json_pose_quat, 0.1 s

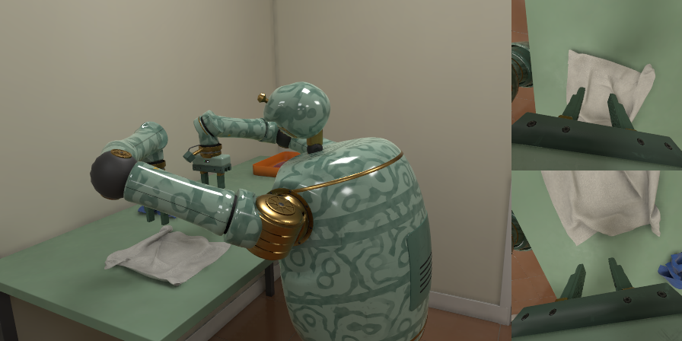R 519 -109 149, 1 -1 -100, 100 5 1, 43. L 517 139 151, 0 0 -100, 100 -4 0, 43. Base. Camera -308 953 548, 52 -82 -24, -85 -52 -5
{"right": {"position": [0.519, -0.109, 0.149], "rotation": [0.007, 0.690, 0.724, -0.002], "gripper": 0.043}, "left": {"position": [0.517, 0.139, 0.151], "rotation": [0.002, -0.720, -0.694, 0.001], "gripper": 0.043}, "base": [0.000, 0.000, 0.000]}

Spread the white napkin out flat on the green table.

{"right": {"position": [0.509, -0.109, 0.149], "rotation": [0.003, 0.707, 0.707, -0.003]}, "left": {"position": [0.506, 0.131, 0.152], "rotation": [0.001, -0.705, -0.709, 0.004]}}
